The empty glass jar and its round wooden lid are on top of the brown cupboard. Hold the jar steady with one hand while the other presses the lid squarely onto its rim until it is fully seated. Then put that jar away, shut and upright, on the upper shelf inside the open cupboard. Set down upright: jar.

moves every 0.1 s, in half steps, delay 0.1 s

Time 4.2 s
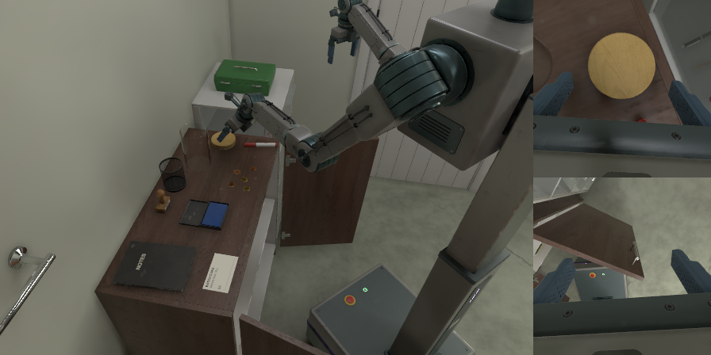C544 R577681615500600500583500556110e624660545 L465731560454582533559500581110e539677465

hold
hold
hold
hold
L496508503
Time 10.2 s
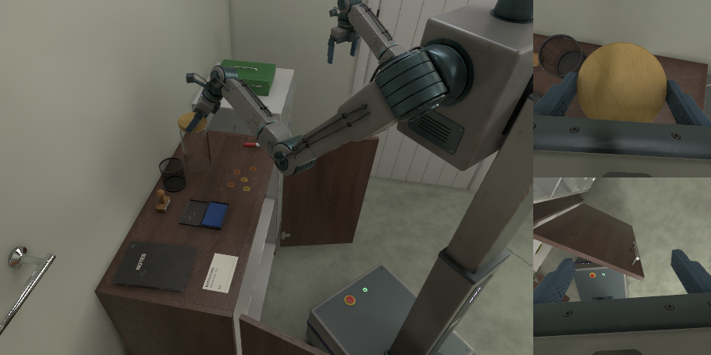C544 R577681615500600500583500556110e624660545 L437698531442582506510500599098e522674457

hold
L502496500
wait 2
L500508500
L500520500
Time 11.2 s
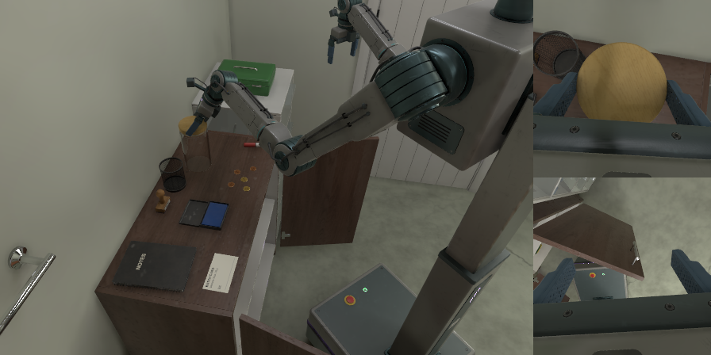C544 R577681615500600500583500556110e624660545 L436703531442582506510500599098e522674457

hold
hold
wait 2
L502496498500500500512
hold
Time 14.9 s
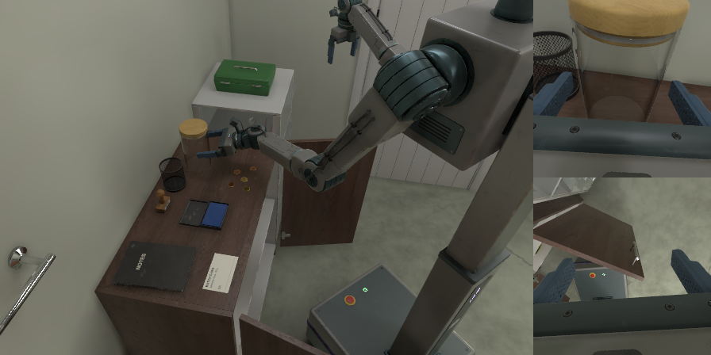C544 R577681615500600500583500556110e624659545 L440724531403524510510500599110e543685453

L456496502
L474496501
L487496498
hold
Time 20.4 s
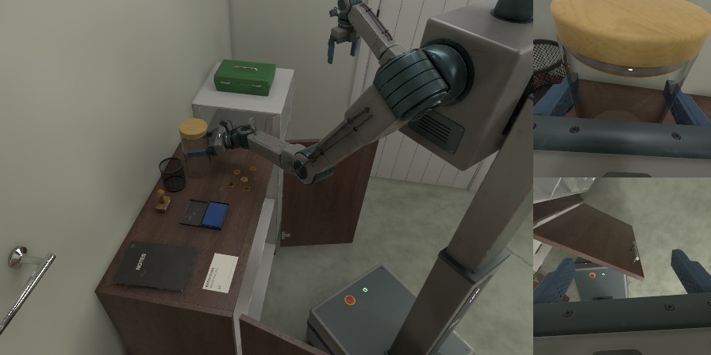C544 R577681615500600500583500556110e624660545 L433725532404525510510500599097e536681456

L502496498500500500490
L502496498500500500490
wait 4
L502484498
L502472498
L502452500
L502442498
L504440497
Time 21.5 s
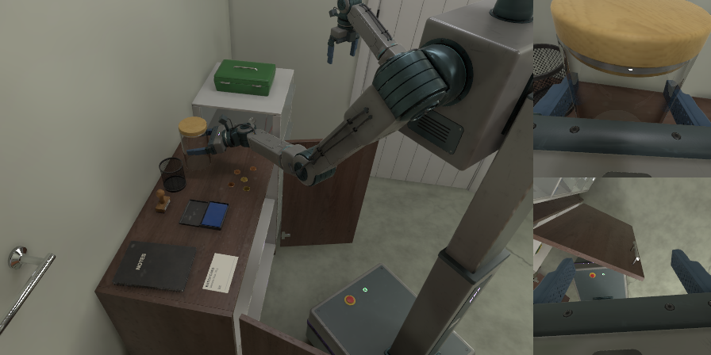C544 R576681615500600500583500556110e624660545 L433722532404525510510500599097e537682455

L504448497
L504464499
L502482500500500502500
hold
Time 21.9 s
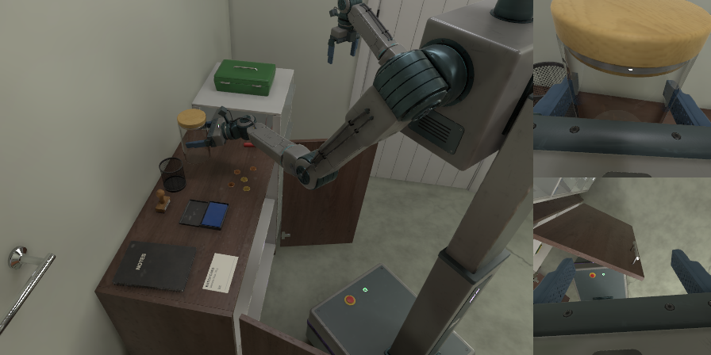C544 R577681615500600500583500556110e624660545 L433714532404525510510500599097e538683453

L502494498
hold
hold
R497496493500494502500 L513492504500506500500
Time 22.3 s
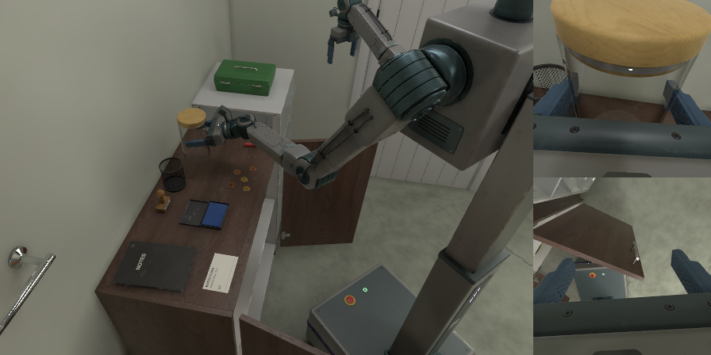C544 R577681615500600500583500556110e624660545 L433713532404524510510500599097e538683453

R486496489501488506500 L522488510500512500500
R470496481500478510500 L536484519500522500500
R456496474501470514500 L547480523500530502500
R447496465499464516500 L554480526500534502500
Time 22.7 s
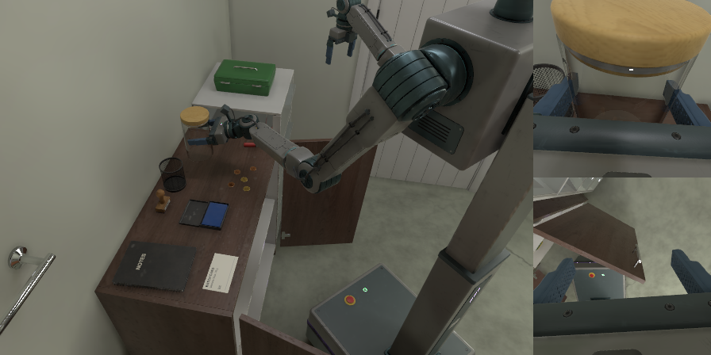C544 R573681614497600500578503563110e623660544 L437712534405525517518500598097e540685451

R441496460499460518500 L558480527500536502500
R437496459499458518500 L559480529502536502500
R438496461502456520500 L561482529502536500500
R438496461502456520500 L561484531500536500500
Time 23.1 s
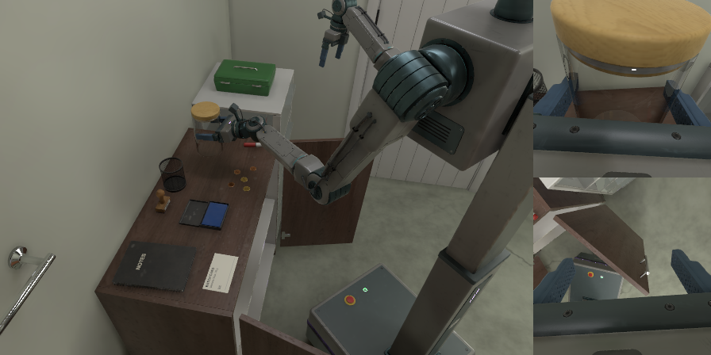C544 R563680608487599498560510579110e620661541 L446710539410524537538500592097e546689445

R439496461500456520500 L563484533500536502500
R441494460500458520500 L567486532500536502500
R441494458500458520500 L572488533502536502500
R441494458502458520500 L576490534502536500500
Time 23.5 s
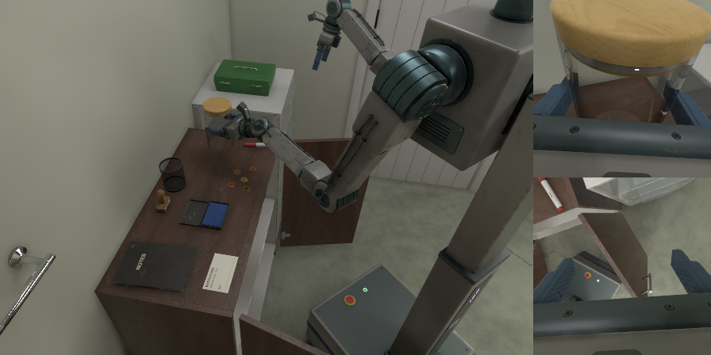C544 R552680601476597493537516592110e616661538 L457709545420525555557500582097e551692440

R443496460502456520500 L578490536500536502500
R443496458502456520500 L585494539500536502500
R445496458500456520500 L590496542500536502500
R445496456500458520500 L596500545502536500500
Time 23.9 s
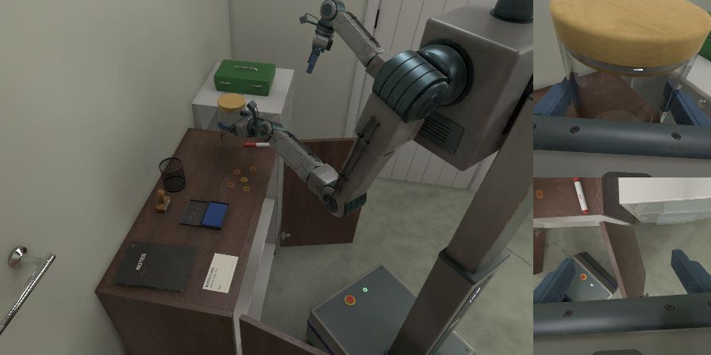C544 R543680595469594488513517598110e613660535 L468708551432524569571500570097e556693437

R445494456500458520500 L600502546502536500500
R444492454502458520500 L602504545500536500500
R444492454502458520500 L604506545500536500500
R442490450502458520500 L600504544500536500500
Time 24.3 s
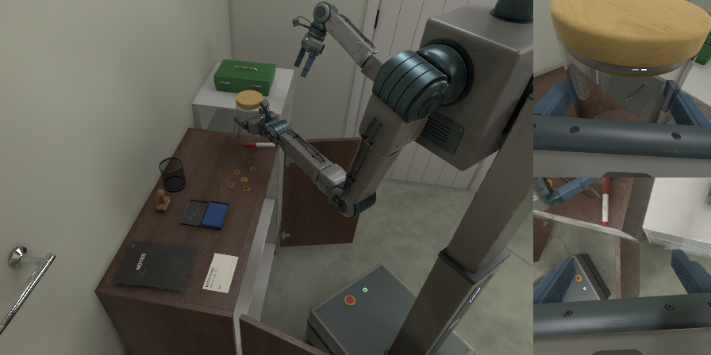C544 R532680587462590478483517597110e609658533 L486709559450524583586500552097e563694437

R443492450502458520500 L595502541502536500500
R443492450502456522500 L579498532502532500500
R445494449502456522500 L561498523500524500500
R450492453502458522500 L537496511500516500500
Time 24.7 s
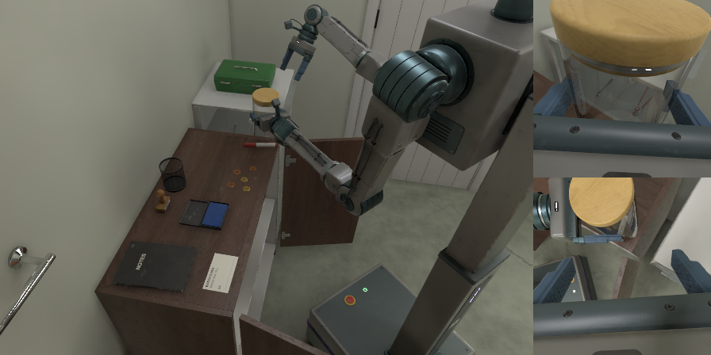C544 R522679579458585468457512589110e604655531 L501710566467524591594500534097e568694439

R454494454502458520500
R461496459502460520500
R471498465501462518500
R481500475501470516500
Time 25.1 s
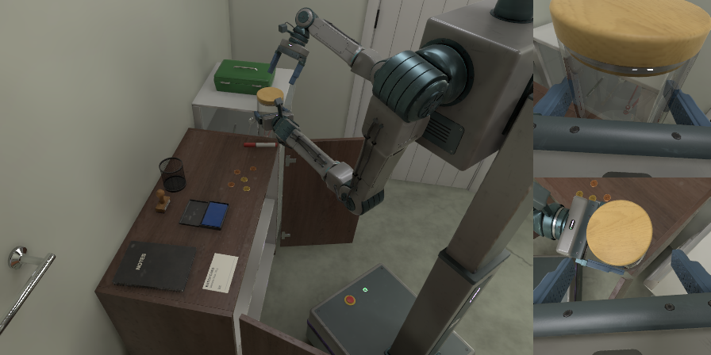C544 R514679572458581460438506578110e600651531 L504710567471524593596500530097e569694439

R491500483500478512500
hold
L504494499
hold
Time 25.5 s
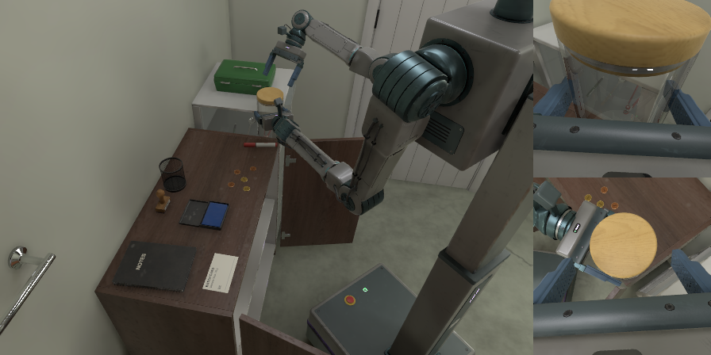C544 R511679569458578453426501568110e599649532 L504711567471524593596500530097e569694439

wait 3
R506496497
R505494495
hold
hold
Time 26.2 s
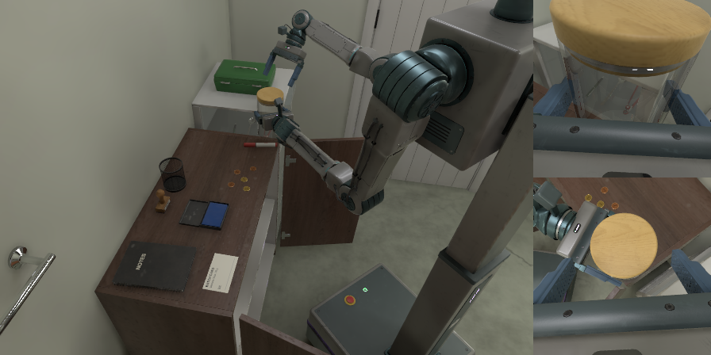C544 R511679569458578453426501568110e599649532 L504710567471524593596500530097e569694439

R504496497
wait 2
R497504493
R490514488502500500500
R482526481
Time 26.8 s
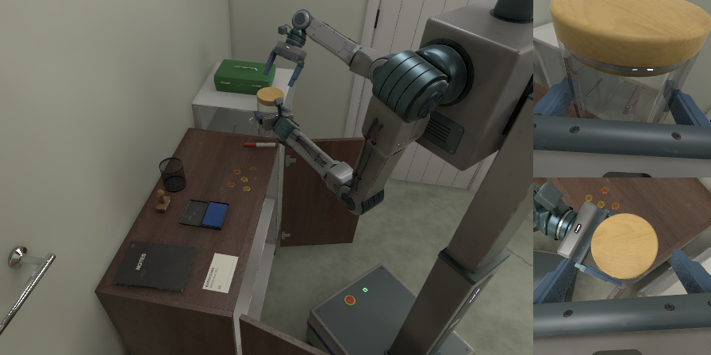C544 R511679569458578453426501568110e599649532 L504710567471524593596500530097e569694439

R479532477
R481534475
R483532477
R486530478
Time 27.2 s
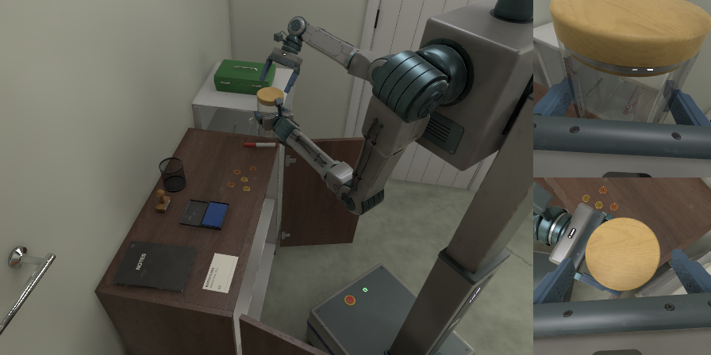C544 R508685566458578454426500567110e598649530 L504710567471524593596500530097e569694439

R488524482
R493514487
R498504492
hold
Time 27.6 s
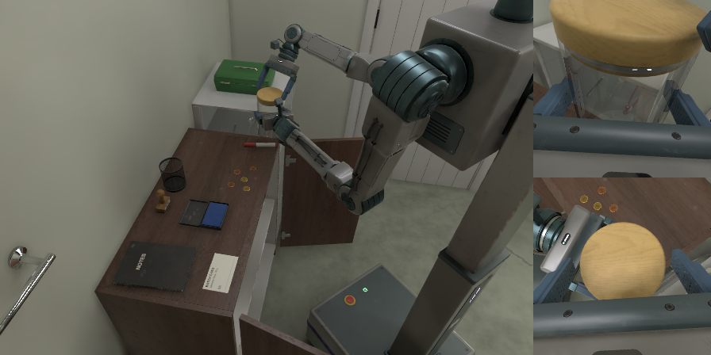C544 R505690563458578454426500567110e596649528 L504710567471524593596500530097e569694439

R504498497500500502460
R504496497500500502460
R504496497500500500460
hold
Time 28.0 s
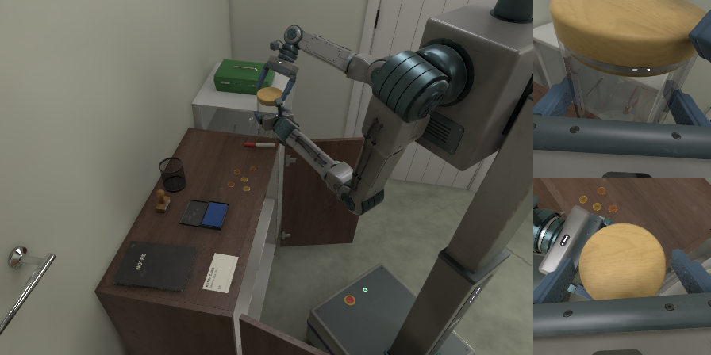C544 R505690563458578454426500567110e597649528 L504710567471524593596500530097e569694439

hold
R504496497500498500460
R504496497500500500490
R504496499500500500490
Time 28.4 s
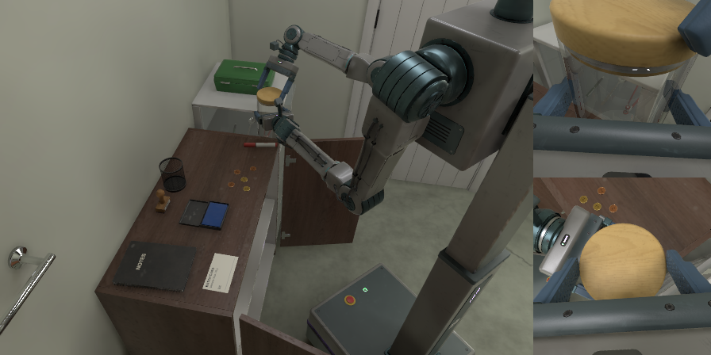C544 R505690563458578454426500568098e596649528 L504710567471524593596500530097e569694439

R504496499500500502490
hold
R504496497
hold
hold
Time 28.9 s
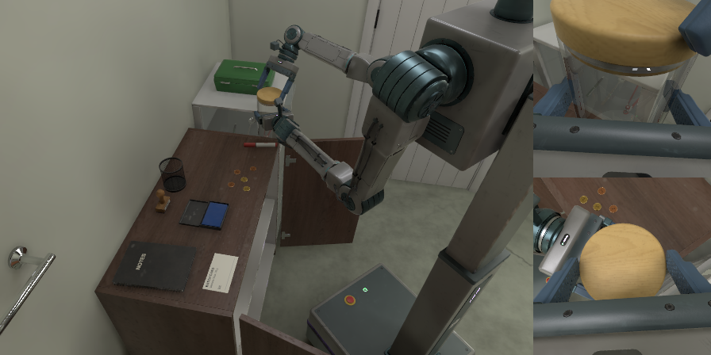C544 R505690563458578454426500567098e597649528 L504710567471524593596500530097e569694439

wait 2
R504504497
R504510497
R504516497
R504520497
R504524497502500500500
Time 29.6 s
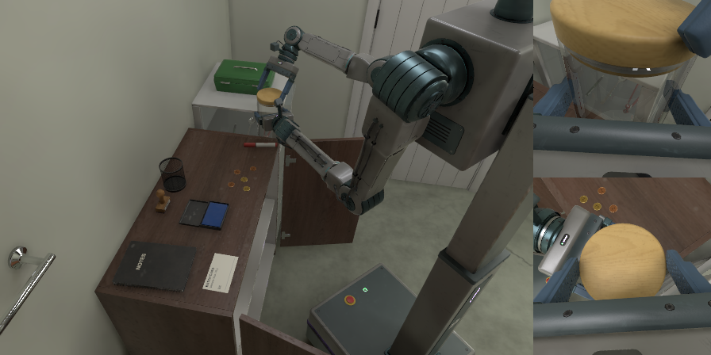C544 R505691563458578453426500567098e597649528 L504711567471525593596499530097e569694439

R504526497
hold
hold
hold
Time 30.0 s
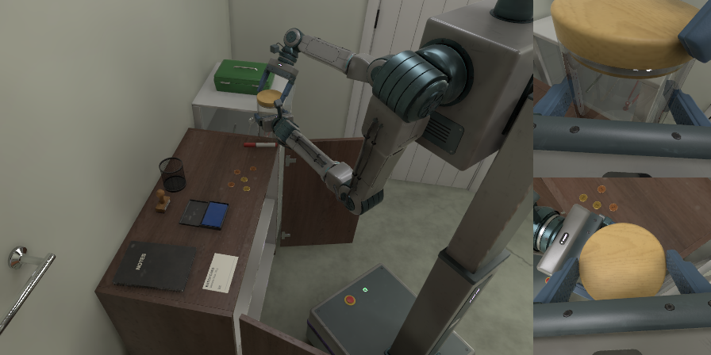C544 R505693563458577453425500567098e597649529 L504713567472526592596499529097e569694439

hold
R503508495
R503500495502502498500
R503494495
R503488495
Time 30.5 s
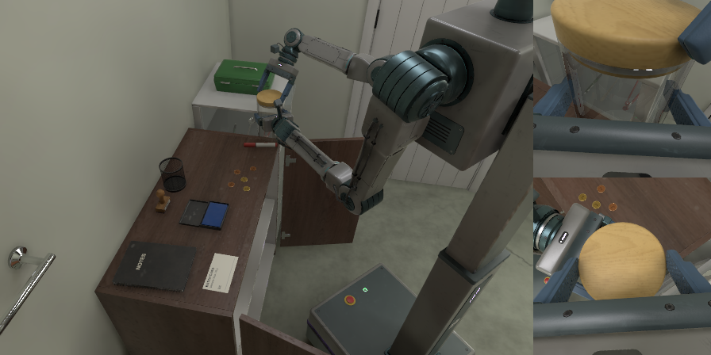C544 R505692563458578453425499567098e597649529 L504712567472526592596499529097e569693440

R505486495
R505484495
hold
hold
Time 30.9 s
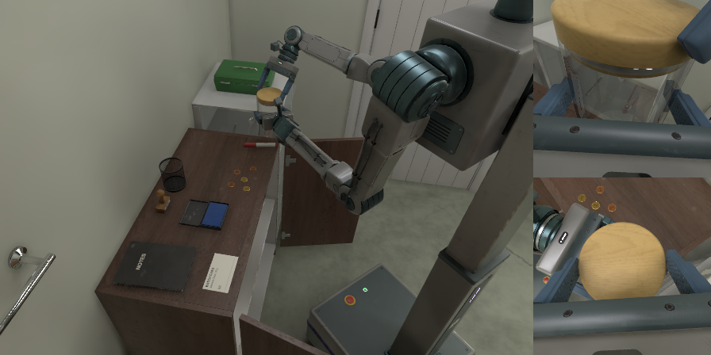C544 R505690563457578455426498567098e597649528 L504710567472525593596499529097e569693440

hold
R504492497498500498512
hold
hold
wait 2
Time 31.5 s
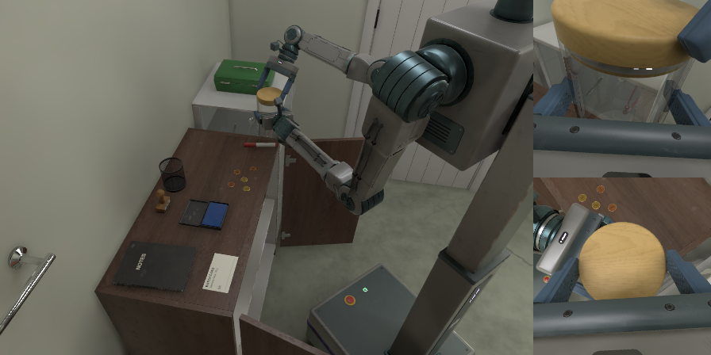C544 R505690563458578455426499567098e597649528 L504710567472525593596499529097e569694439

hold
R506496499
R511484506
R519468515
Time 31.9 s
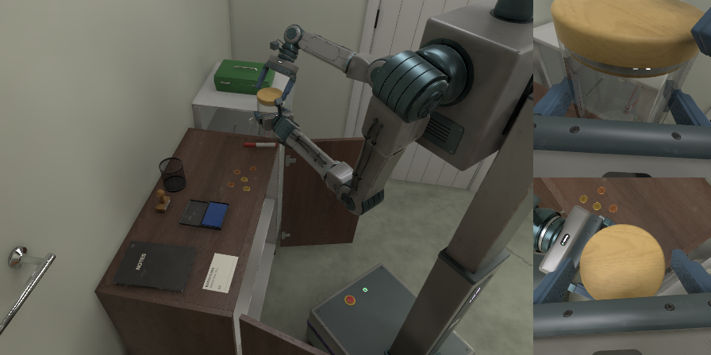C544 R505690563458578454426500567110e596649528 L504711567471524593596500530097e569694439

R532444528
R542426537
R540428537
R534440530
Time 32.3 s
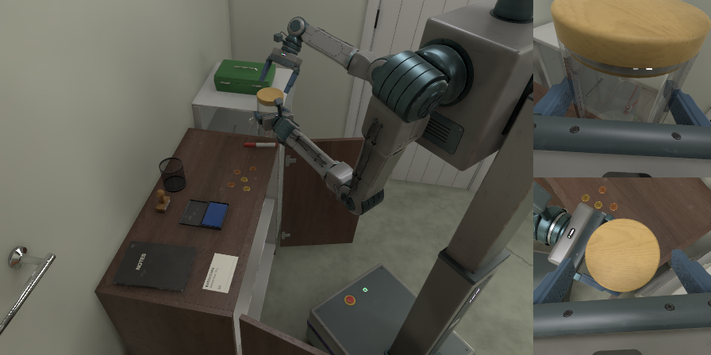C544 R509682567458578454426500567110e598649530 L504711567471524593596500530097e569694439

R521464516
R511482506
hold
hold
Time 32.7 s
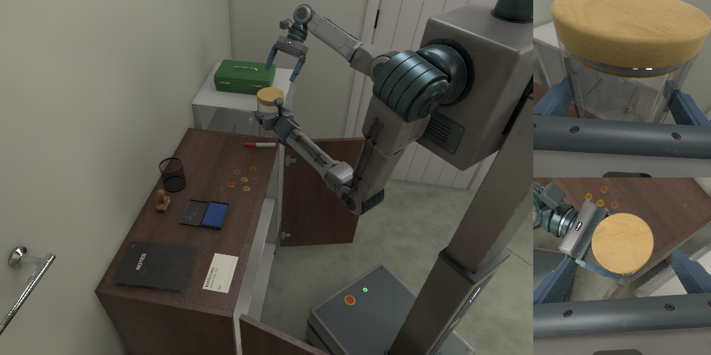C544 R513675571458578454426500567110e599648533 L504710567471524593596500530097e569694439

hold
L499496482500496500500
L495498462500490500500
L491500431500482502500
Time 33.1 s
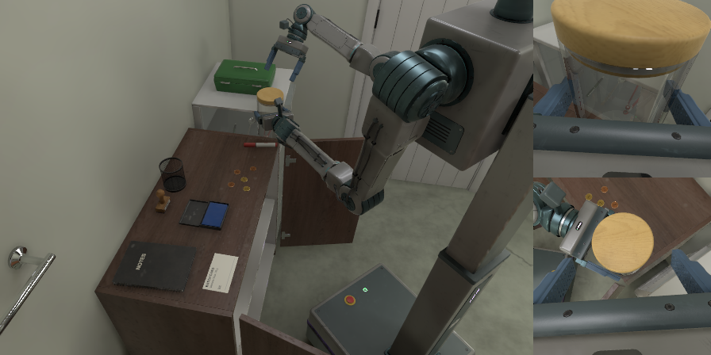C544 R513675571458578454426500567110e599648533 L504710567471524593595500530097e569694439

L489500402502474502500
L491496380502470502500
L495492367502468500500
L500488362500468500500
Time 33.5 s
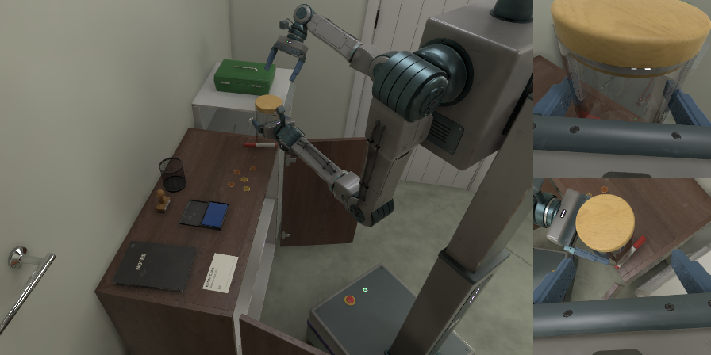C544 R513675571458578454426500567110e599648533 L502711553459524588591500542097e575696428

L506488360500470500500
L512488361500470502500
L516490362502472502500
L523494363502472502500
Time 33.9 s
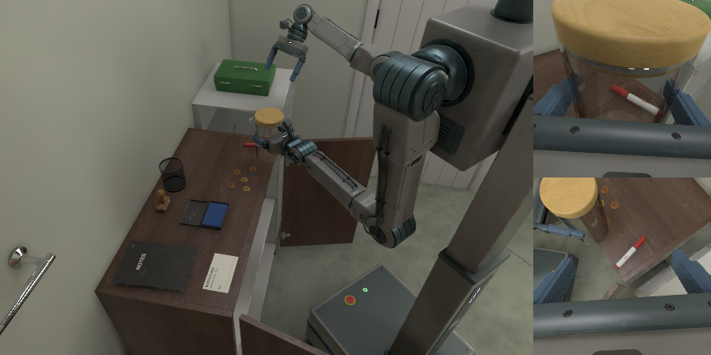C544 R513675571458578454426500567110e599648533 L502710529444525579582500557097e585696411

L525498363502472502500
L529506364500472502500
L533514365500474500500
L536528369500474500500
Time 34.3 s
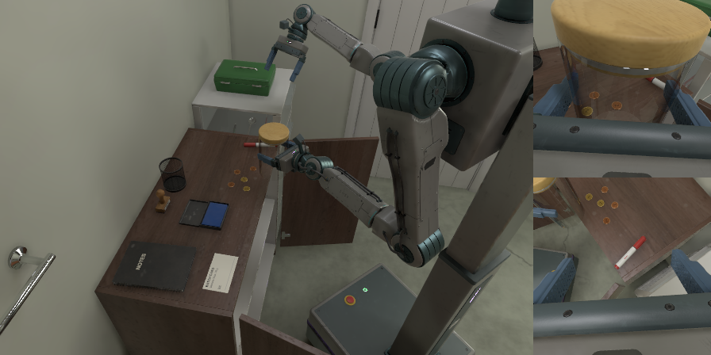C544 R513675571458578454426500567110e599648533 L506711506432524569572500570097e597692395

L534540371500476500500
L534554379500476502500
L531568386500478502500
L529582397500478500500
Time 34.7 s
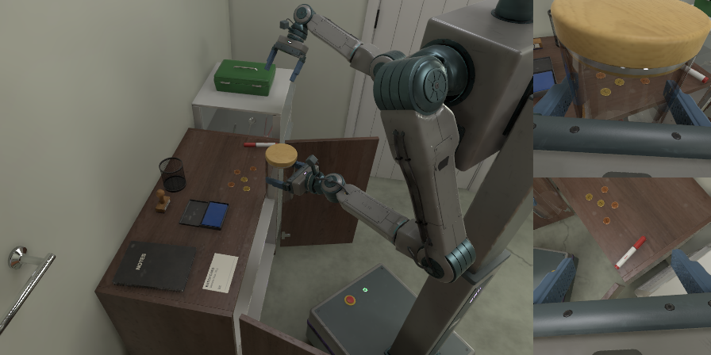C544 R513675571458578454426500567110e599648534 L511716487424524560562500578097e607685381

L524594404500480500500
L518604415500482500500
L512610424500482500500
L503614432500484500500
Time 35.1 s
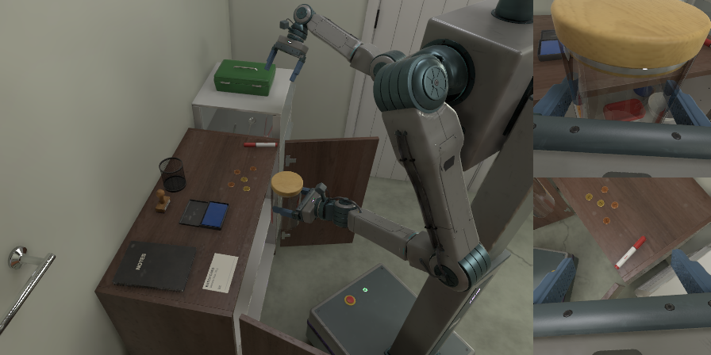C544 R513675571458578454426500567110e599647534 L515730470417524550552500586097e609681374

L496616438500484500500
L489620443500486500500
L484618446500486500500
L478614449500488500500
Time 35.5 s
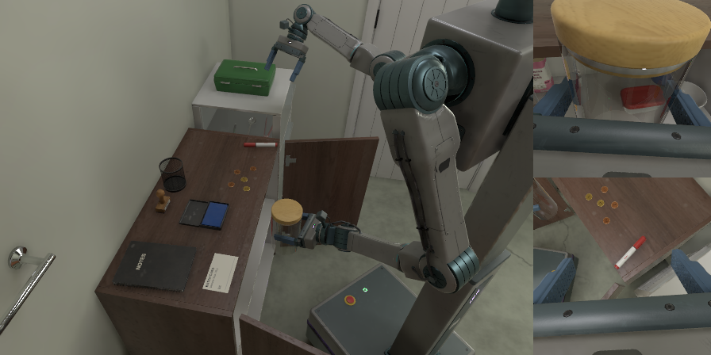C544 R513675571458578454426500567110e599647534 L515753457412524541543500590097e603684375

L475602454500488500500
L476580462500490500500
L483556473
L491530483
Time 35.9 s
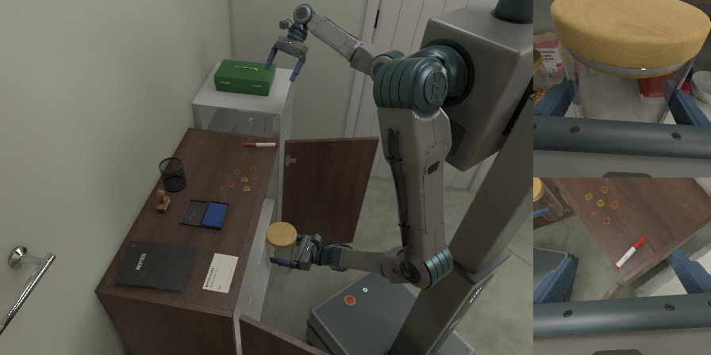C544 R513675571458578454426500567110e599648534 L510772449409524535536500593097e593690381

hold
hold
hold
hold
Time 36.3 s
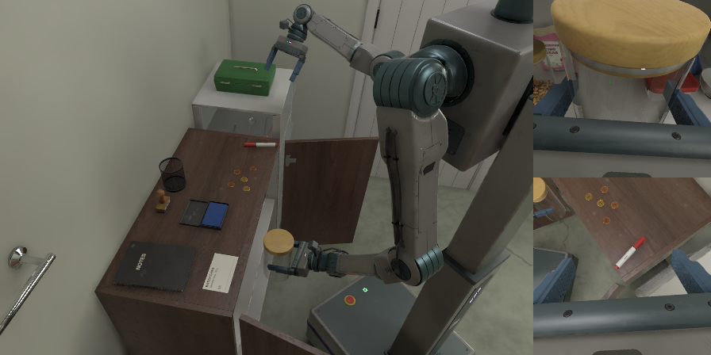C544 R513675571458578454426500567110e599648534 L509776447409524534535500594097e590691383

hold
R502500500 L502500500
R504510499e498510502 L502510500e500514502
R504526499e500528502 L502526500e500530500
R504544499e500544502 L502542500e500546502
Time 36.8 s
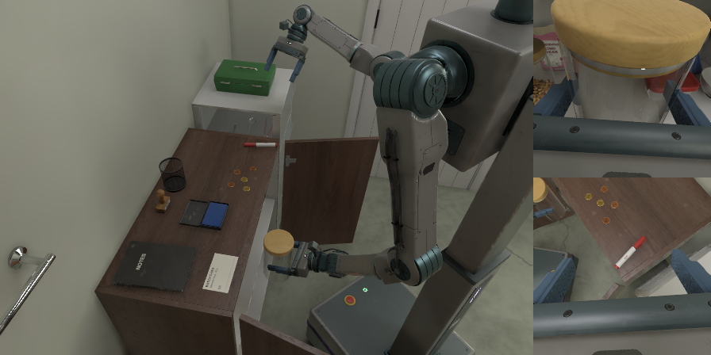C544 R513676571458578454426500567110e599648534 L509777448409524534535500594097e589691383

R502558500e500550502 L502556500e495554507
R502560500e500552502 L502558500e496556509
R504556499e500552502 L502556500e497556505
R504552499e500552502 L502552500e498554502
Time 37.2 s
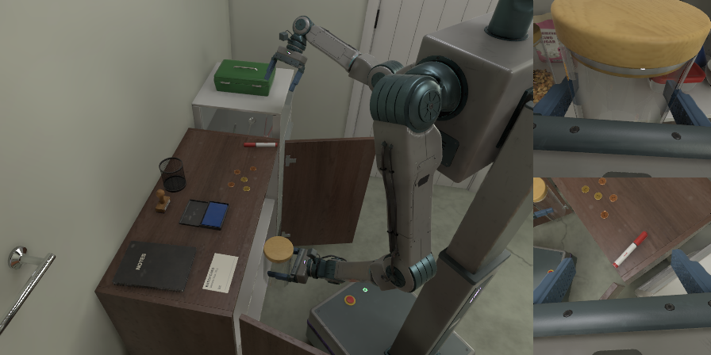C544 R513685571458578454426500567110e599656534 L509786447409524534535500594097e589700384

R504548499e500552502 L502548500e500554500
R504550497e500552502 L502548500e500554500
R504548499e500550502 L502548500e502554500
R504548499e498550502 L502548500e502552500
